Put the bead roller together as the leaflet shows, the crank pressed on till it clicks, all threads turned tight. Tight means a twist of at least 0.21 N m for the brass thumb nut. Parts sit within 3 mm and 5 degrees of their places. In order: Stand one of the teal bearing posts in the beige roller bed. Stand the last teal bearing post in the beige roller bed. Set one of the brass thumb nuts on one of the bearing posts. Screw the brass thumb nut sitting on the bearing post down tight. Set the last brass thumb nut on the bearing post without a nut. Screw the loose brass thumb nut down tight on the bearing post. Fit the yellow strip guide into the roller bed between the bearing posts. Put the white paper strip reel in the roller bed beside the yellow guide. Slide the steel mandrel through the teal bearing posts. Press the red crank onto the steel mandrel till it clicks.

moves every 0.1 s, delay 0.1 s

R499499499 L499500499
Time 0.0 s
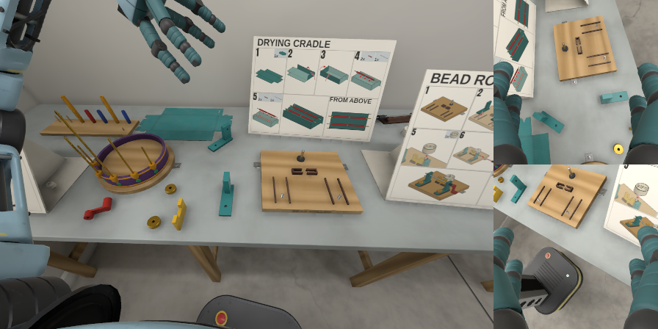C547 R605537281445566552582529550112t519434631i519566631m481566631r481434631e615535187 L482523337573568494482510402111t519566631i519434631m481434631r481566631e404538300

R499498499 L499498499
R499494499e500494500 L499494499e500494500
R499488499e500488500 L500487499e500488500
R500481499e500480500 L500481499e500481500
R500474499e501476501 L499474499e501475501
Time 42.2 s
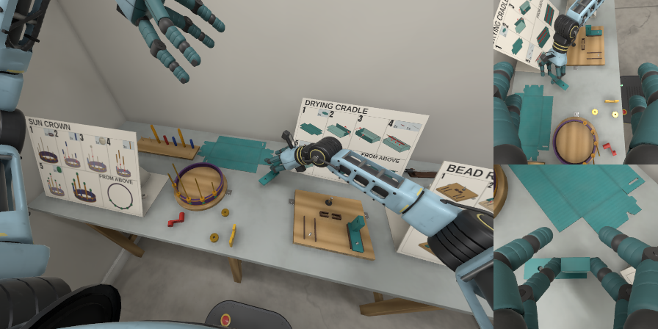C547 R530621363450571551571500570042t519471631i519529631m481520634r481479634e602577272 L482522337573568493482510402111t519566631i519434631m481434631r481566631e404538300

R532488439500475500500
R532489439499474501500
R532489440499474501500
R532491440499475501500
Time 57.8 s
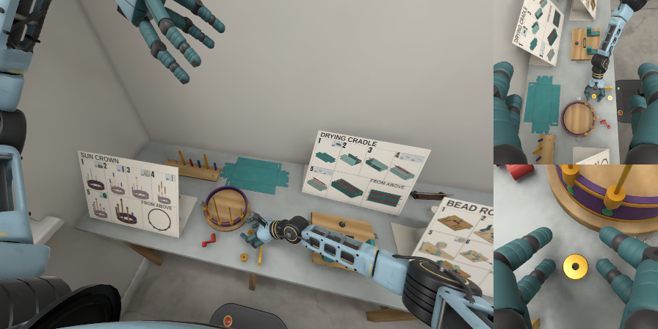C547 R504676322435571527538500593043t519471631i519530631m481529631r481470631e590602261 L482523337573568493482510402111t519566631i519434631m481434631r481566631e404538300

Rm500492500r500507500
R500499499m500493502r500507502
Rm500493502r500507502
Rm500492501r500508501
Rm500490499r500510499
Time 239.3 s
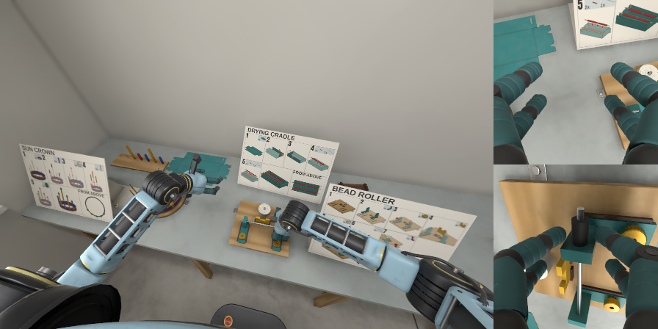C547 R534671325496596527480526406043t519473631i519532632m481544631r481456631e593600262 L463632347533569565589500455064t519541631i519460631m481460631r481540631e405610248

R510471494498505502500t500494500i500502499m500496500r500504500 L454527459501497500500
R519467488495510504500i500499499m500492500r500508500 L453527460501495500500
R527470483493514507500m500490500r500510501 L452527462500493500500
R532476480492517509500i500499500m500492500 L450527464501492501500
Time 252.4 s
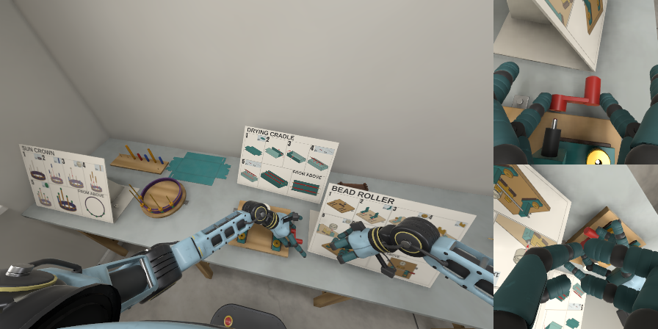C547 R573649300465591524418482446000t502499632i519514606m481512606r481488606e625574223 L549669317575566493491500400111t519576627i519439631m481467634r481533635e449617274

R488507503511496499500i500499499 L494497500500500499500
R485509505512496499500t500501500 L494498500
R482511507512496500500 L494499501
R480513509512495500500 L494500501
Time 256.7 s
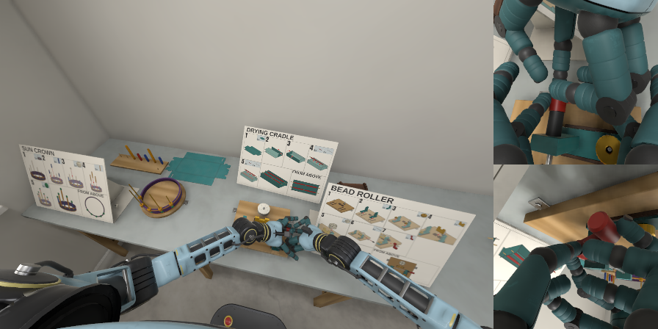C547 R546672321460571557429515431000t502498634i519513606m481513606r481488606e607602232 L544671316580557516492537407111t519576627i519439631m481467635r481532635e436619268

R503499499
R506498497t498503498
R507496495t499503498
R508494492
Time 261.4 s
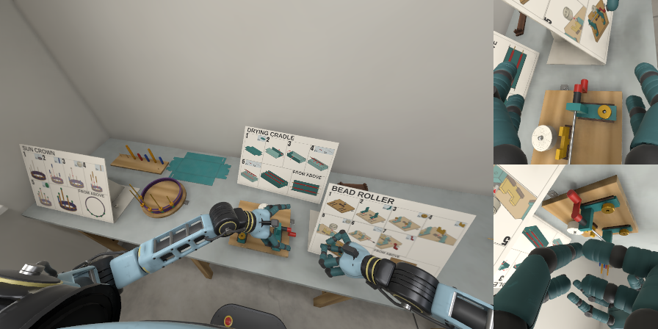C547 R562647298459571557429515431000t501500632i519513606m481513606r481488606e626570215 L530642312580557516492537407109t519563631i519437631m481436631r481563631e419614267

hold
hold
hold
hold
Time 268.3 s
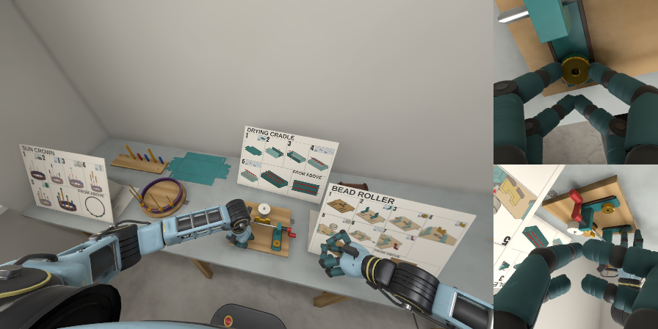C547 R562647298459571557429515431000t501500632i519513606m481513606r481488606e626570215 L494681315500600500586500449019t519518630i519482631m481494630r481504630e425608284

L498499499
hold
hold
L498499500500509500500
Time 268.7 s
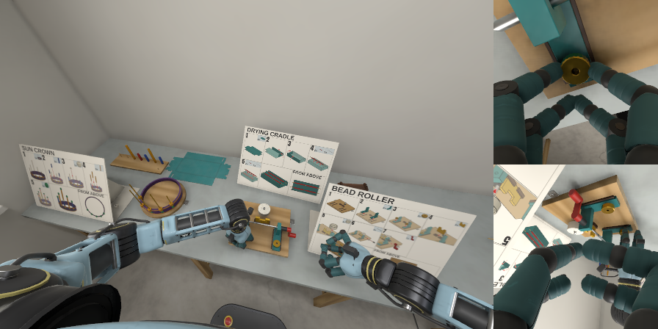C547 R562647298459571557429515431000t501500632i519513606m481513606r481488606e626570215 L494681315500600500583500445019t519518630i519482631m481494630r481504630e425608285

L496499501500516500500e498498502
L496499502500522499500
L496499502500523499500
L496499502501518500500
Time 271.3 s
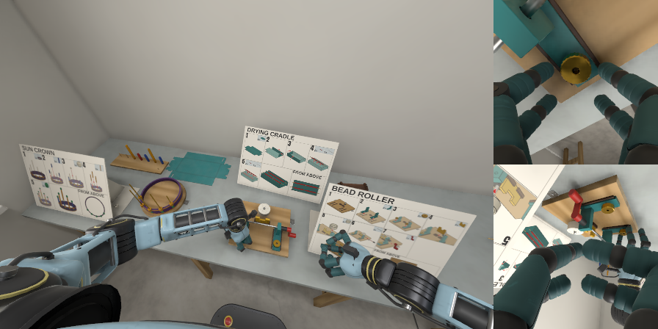C547 R562647298459571557429515431000t501500632i519513606m481513606r481488606e626570215 L492680316500600500564500423040t519528631i519472631m481472631r481528631e424606286

L498482496500499499500
L497470492503499496500
L494462488507499492500
L492458485510500488500
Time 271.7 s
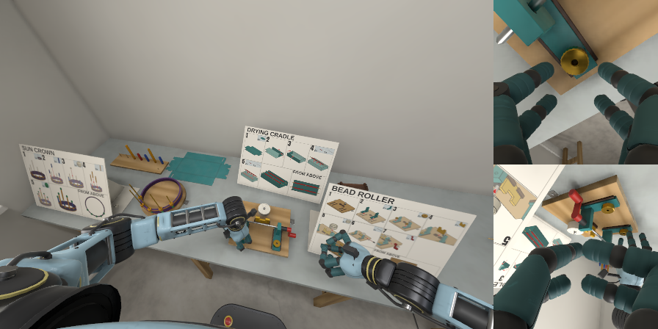C547 R562647298459571557429515431000t501500632i519513606m481513606r481488606e626570214 L492674314502600502565500424040t519528631i519472631m481472631r481528631e419604286

L490458484512500485500
L489458483513501484500
L490459483513501484500
L490460483513501484500
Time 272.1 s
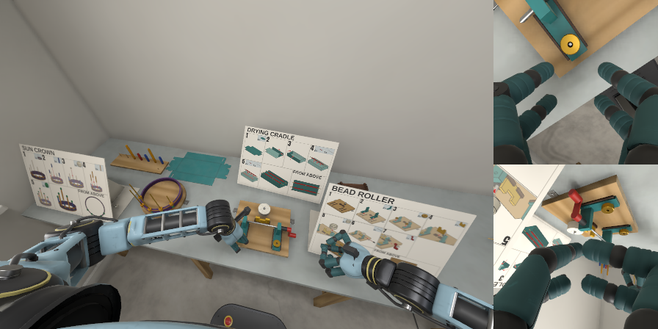C547 R562647298459571557429515431000t501500632i519513606m481513606r481488606e626570215 L490660310518597516565500424040t519528631i519472631m481472631r481528631e405598281

L491462483512501485500
L492466486510501487500
L494472488507501491500
L496482492504500494500
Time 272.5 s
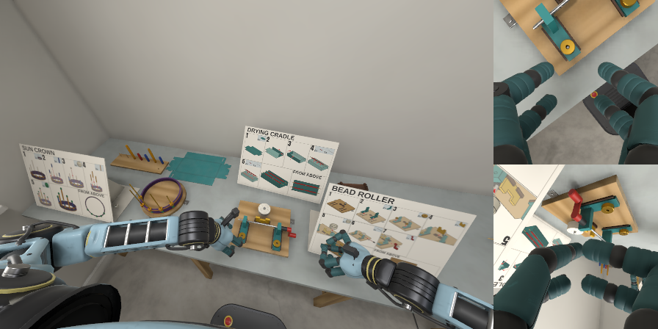C547 R562647298459571557429515431000t501500632i519513606m481513606r481488606e626570215 L488649306532591527564500423040t519528631i519472631m481472631r481528631e396592276

L498490495502500497500
L499496498
hold
hold
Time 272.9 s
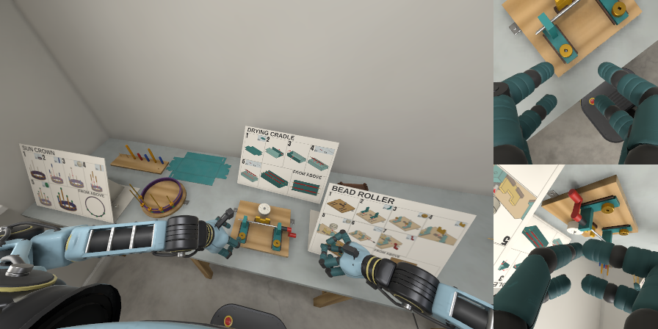C547 R562647298459571557429515431000t501500632i519513606m481513606r481488606e626570215 L487645304536588530564500423040t519528631i519472631m481472631r481528631e392588274

hold
hold
hold
hold
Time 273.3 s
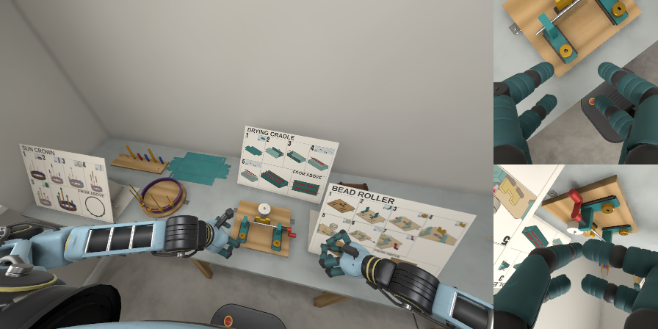C547 R562647298459571557429515431000t501500632i519513606m481513606r481488606e627570215 L487645304536588530564500423040t519528631i519472631m481472631r481528631e392588274

hold
hold
hold
hold
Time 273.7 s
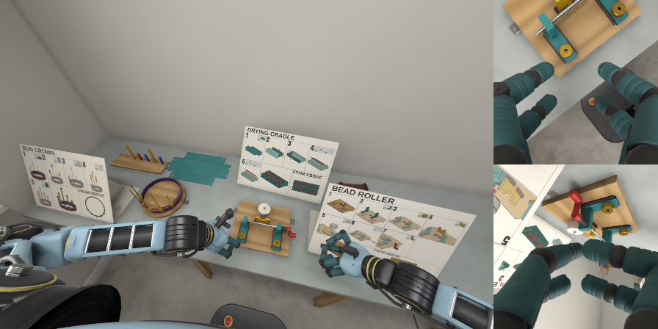C547 R562647298459571557429515431000t501500632i519513606m481513606r481488606e626570215 L487645304536588530564500423040t519528631i519472631m481472631r481528631e392588274

done
